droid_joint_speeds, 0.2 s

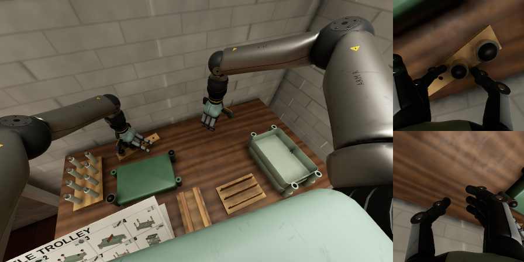R joints 105 34 -123 92 -65 11 21, 572 -232 191, 1 0 -100, -59 81 0, 30, tips 0 -25 145, 23 23 146, 0 23 146, -23 23 146. L joints 82 13 -119 49 -61 13 17, 652 188 50, 0 0 -100, 41 91 1, 47, tips 0 33 145, 23 -101 130, 0 -31 146, -23 -103 129. Torso joints 733. Base. Camera 129 -22 752, 59 -17 -79, -28 -96 0

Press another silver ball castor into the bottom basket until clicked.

[0.00, 0.00, 0.00, 0.00, 0.00, 0.00, 0.00, 0.76, 0.000, 0.000, 0.000, 0.000, 0.000, 0.000, 0.000, 0.000, 0.000, 0.000, 0.000, 0.000, -0.01, -0.02, -0.01, -0.03, 0.00, 0.01, -0.01, 0.62, 0.000, 0.000, 0.000, 0.000, 0.000, 0.000, 0.000, 0.000, 0.000, 0.000, 0.000, 0.000, 0.000, 0.000, 0.000, 0.00]
